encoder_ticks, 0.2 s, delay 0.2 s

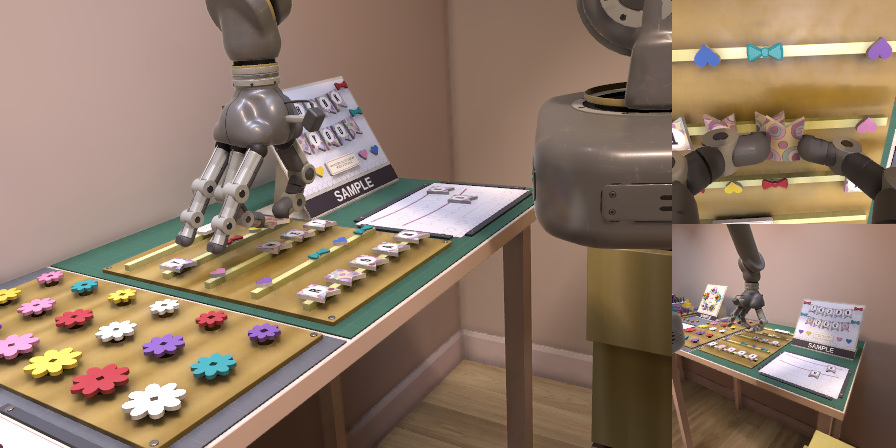R joints 21 28 5 119 -10 39 -92, 511 -128 55, 2 3 -100, 42 91 4, 21, tips 0 -23 158, 30 115 165, 0 21 160, -30 115 165. Torso joints 715. Camera 151 700 321, 29 -91 -30, -96 -28 -9
2291,2365,2104,3397,1932,2486,1001,21,0,-23,158,30,115,165,0,21,160,-30,115,165,715

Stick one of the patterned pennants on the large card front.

2435,2334,2113,3433,1937,2489,835,18,0,-23,157,30,121,160,0,18,159,-30,119,162,715
